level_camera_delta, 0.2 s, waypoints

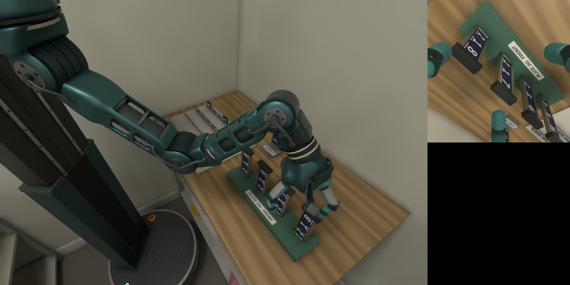R 177 447 259, 7 100 -1, -75 6 66, 103, tips 0 -61 152, 51 30 153, -51 30 152. Base. Camera 1551, -3 69 72, 100 5 0

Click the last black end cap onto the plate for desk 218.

R463487498499508490510t500496500i506503500m496503500 B500500500
